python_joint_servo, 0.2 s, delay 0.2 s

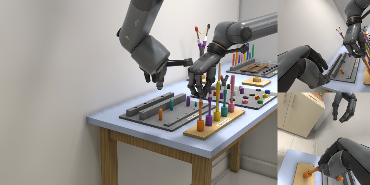R joints 4 43 -50 111 33 -42 -6, 415 -88 134, 2 1 -100, 54 84 2, 0, tips 17 40 123, 24 51 124, 6 56 124, -13 41 61. L joints 49 63 -85 93 -160 -19 -129, 486 87 207, 17 -48 -86, -50 71 -50, 14, tips 17 -32 124, 25 -62 124, 6 -62 125, -14 -63 121. Torso joints 889. Camera -12 1062 491, 48 -83 -28, -87 -50 -1
right.servo_j([0.075, 0.752, -0.877, 1.938, 0.584, -0.725, -0.111])
right.gripper.move(0.000)
right.move_thumb(0.017, 0.040, 0.123)
right.move_index(0.024, 0.051, 0.124)
right.move_middle(0.006, 0.056, 0.124)
right.move_ring(-0.013, 0.041, 0.061)
left.servo_j([0.848, 1.102, -1.488, 1.617, -2.787, -0.337, -2.251])
left.gripper.move(0.014)
left.move_thumb(0.017, -0.032, 0.124)
left.move_index(0.025, -0.062, 0.124)
left.move_middle(0.006, -0.062, 0.125)
left.move_ring(-0.014, -0.063, 0.121)
torso.move(0.889)

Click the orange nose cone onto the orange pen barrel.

right.servo_j([0.076, 0.746, -0.885, 1.911, 0.591, -0.710, -0.122])
right.move_thumb(0.019, 0.054, 0.118)
right.move_index(0.023, 0.045, 0.122)
right.move_middle(0.006, 0.049, 0.122)
right.move_ring(-0.013, 0.042, 0.057)
left.servo_j([0.853, 1.099, -1.492, 1.613, -2.788, -0.337, -2.246])
left.move_thumb(0.017, -0.031, 0.123)
left.move_index(0.025, -0.062, 0.125)
left.move_middle(0.006, -0.063, 0.125)
left.move_ring(-0.014, -0.062, 0.121)
